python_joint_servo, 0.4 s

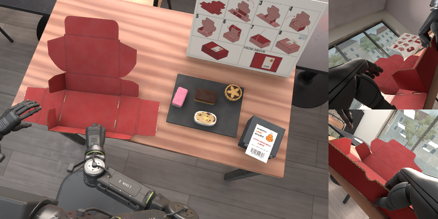R joints 12 45 -75 126 -34 -54 85, 346 -51 836, 32 26 -91, 89 24 38, 0, tips 13 31 106, 18 44 106, 4 44 105, -11 44 102, -23 44 92. L joints -36 44 -14 125 8 5 13, 345 158 880, 57 -37 -73, -58 45 -68, 81, tips 13 10 103, 18 -89 104, 3 -89 105, -11 -90 102, -24 -88 86. Torso joints 782. Base. Camera 194 -362 1812, 29 8 -95, 23 -97 -1
right.servo_j([0.210, 0.793, -1.303, 2.195, -0.602, -0.947, 1.478])
right.gripper.move(0.000)
right.move_thumb(0.013, 0.031, 0.106)
right.move_index(0.018, 0.044, 0.106)
right.move_middle(0.004, 0.044, 0.105)
right.move_ring(-0.011, 0.044, 0.102)
right.move_little(-0.023, 0.044, 0.092)
left.servo_j([-0.632, 0.771, -0.241, 2.175, 0.146, 0.086, 0.233])
left.gripper.move(0.081)
left.move_thumb(0.013, 0.010, 0.103)
left.move_index(0.018, -0.089, 0.104)
left.move_middle(0.003, -0.089, 0.105)
left.move_ring(-0.011, -0.090, 0.102)
left.move_little(-0.024, -0.088, 0.086)
torso.move(0.782)
base.move(0.000, 0.000, 0.000)

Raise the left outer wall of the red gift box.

right.servo_j([0.231, 0.794, -1.302, 2.206, -0.531, -0.959, 1.453])
right.move_thumb(0.017, 0.063, 0.089)
right.move_index(0.016, 0.026, 0.098)
right.move_middle(0.004, 0.037, 0.102)
right.move_ring(-0.010, 0.037, 0.100)
right.move_little(-0.023, 0.039, 0.092)
left.servo_j([-0.922, 0.585, -0.069, 2.054, 0.092, 0.505, 0.197])
left.gripper.move(0.080)
left.move_thumb(0.013, 0.010, 0.104)
torso.move(0.781)
